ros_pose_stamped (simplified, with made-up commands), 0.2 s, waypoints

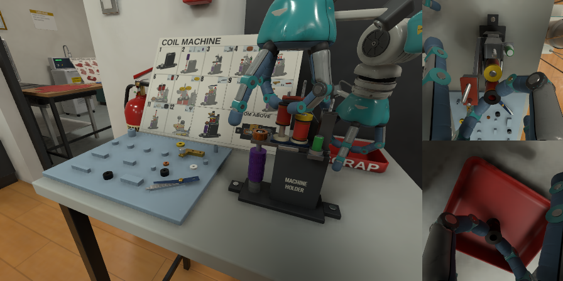R 628 -100 23, 13 4 -99, -32 -94 -8, 15, tips 0 -15 111, 87 0 115, 0 14 111, -90 0 114. L 432 38 147, -1 -1 -100, -70 -72 1, 14, tips 0 14 110, 81 0 120, 0 -13 111, -76 0 122. Base. Head 22 24. Camera 162 35 216, 85 34 -41, 37 -93 0
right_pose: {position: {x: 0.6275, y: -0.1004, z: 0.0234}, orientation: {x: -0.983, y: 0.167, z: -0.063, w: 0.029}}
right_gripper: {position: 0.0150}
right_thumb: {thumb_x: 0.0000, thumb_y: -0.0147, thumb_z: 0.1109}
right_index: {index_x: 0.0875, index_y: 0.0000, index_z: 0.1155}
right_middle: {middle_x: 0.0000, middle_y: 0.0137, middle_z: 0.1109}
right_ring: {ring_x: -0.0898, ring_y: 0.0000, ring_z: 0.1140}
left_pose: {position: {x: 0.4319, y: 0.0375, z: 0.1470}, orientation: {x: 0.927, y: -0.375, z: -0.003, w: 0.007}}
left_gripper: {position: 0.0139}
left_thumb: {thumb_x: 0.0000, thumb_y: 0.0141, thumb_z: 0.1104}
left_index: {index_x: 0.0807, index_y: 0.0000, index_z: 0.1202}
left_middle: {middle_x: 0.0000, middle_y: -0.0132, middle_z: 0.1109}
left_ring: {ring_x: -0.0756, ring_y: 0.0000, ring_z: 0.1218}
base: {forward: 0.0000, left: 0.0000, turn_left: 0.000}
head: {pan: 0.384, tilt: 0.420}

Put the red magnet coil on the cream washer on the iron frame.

right_pose: {position: {x: 0.6275, y: -0.1003, z: 0.0233}, orientation: {x: -0.983, y: 0.167, z: -0.063, w: 0.029}}
right_gripper: {position: 0.0001}
right_thumb: {thumb_x: 0.0000, thumb_y: -0.0124, thumb_z: 0.1099}
right_index: {index_x: 0.0874, index_y: 0.0000, index_z: 0.1156}
right_middle: {middle_x: 0.0000, middle_y: 0.0107, middle_z: 0.1099}
right_ring: {ring_x: -0.0913, ring_y: 0.0000, ring_z: 0.1128}
left_pose: {position: {x: 0.4320, y: 0.0371, z: 0.1416}, orientation: {x: 0.927, y: -0.375, z: -0.003, w: 0.006}}
left_gripper: {position: 0.0000}
left_thumb: {thumb_x: 0.0000, thumb_y: 0.0109, thumb_z: 0.1084}
left_index: {index_x: 0.0842, index_y: 0.0000, index_z: 0.1173}
left_middle: {middle_x: 0.0000, middle_y: -0.0068, middle_z: 0.1071}
left_ring: {ring_x: -0.0756, ring_y: 0.0000, ring_z: 0.1219}
base: {forward: 0.0001, left: 0.0000, turn_left: 0.000}
